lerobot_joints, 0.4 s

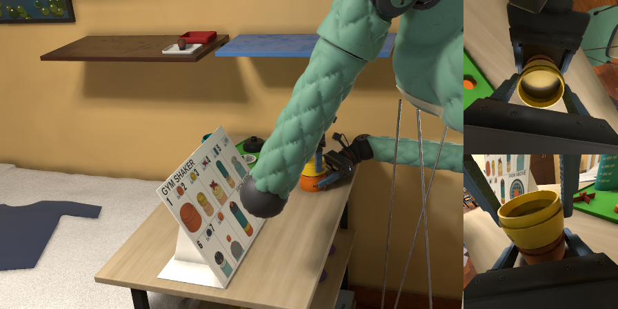R joints -3 6 -23 90 78 -63 92, 551 102 28, 7 96 -29, 100 -7 0, 85. L joints 13 28 -45 111 29 -100 129, 550 106 85, 0 0 -100, -98 19 0, 84. Torso joints 945. Base. Camera -829 1044 889, 82 -39 -41, -46 -88 -9
{"right_j1.pos": -3.0, "right_j2.pos": 6.1, "right_j3.pos": -22.8, "right_j4.pos": 89.9, "right_j5.pos": 78.4, "right_j6.pos": -62.6, "right_j7.pos": 92.3, "right_grip.pos": 77, "left_j1.pos": 13.4, "left_j2.pos": 27.9, "left_j3.pos": -44.8, "left_j4.pos": 111.5, "left_j5.pos": 29.4, "left_j6.pos": -99.5, "left_j7.pos": 128.9, "left_grip.pos": 76, "t1.pos": 944.7, "forward.pos": 0.0, "left.pos": 0.0, "turn_left.pos": 0.0}

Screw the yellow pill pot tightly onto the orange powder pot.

{"right_j1.pos": -3.0, "right_j2.pos": 6.1, "right_j3.pos": -22.9, "right_j4.pos": 89.7, "right_j5.pos": 78.1, "right_j6.pos": -62.6, "right_j7.pos": 92.4, "right_grip.pos": 68, "left_j1.pos": 13.1, "left_j2.pos": 27.8, "left_j3.pos": -45.0, "left_j4.pos": 110.7, "left_j5.pos": 29.0, "left_j6.pos": -98.6, "left_j7.pos": 128.6, "left_grip.pos": 67, "t1.pos": 944.5, "forward.pos": 0.0, "left.pos": 0.0, "turn_left.pos": 0.0}
